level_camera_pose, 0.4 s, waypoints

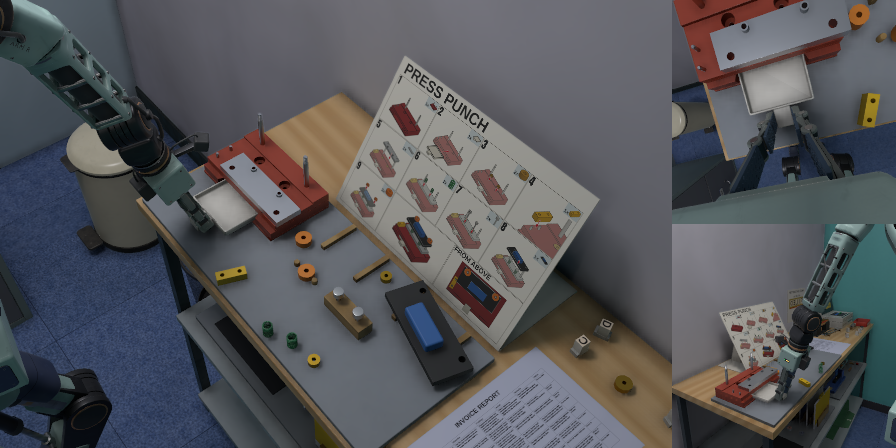R -249 1074 927, 24 95 18, 61 0 -79, 27. Base. Camera 1117, 0 76 64, 100 0 0
R438769482524595518561500421027 B500500500

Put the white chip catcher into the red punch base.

R448768490524595519561500421022
